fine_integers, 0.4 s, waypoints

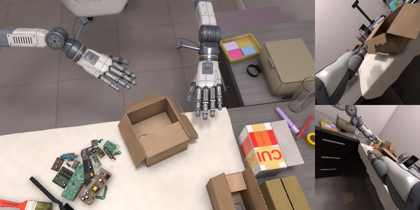R 285 26 816, 3 32 -95, 58 76 28, 29, tips 56 103 74, 26 140 101, 5 154 102, -17 145 98, -40 121 88. L 422 314 803, 40 3 -92, -88 29 -38, 28, tips 56 -104 74, 26 -141 100, 4 -153 102, -18 -144 98, -40 -121 88. Camera 865 98 1584, -50 7 -86, 14 99 0
28478,2579,81553,-9366,-28867,-4927,2868,5578,10348,7404,2605,14045,10080,473,15387,10177,-1738,14478,9786,-3954,12085,8793,42170,31356,80291,-16602,22282,-3163,2832,5575,-10353,7412,2636,-14093,10025,382,-15275,10241,-1764,-14434,9764,-3952,-12095,8784

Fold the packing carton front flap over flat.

28235,3004,78209,-9369,-28855,-4969,2895,5586,10358,7480,2677,14237,9772,478,15385,10180,-1735,14490,9773,-3974,12305,8499,42233,31210,78780,-16570,22284,-3185,2878,5623,-10337,7468,2721,-14358,9676,393,-15203,10327,-1778,-14425,9761,-3969,-12309,8497
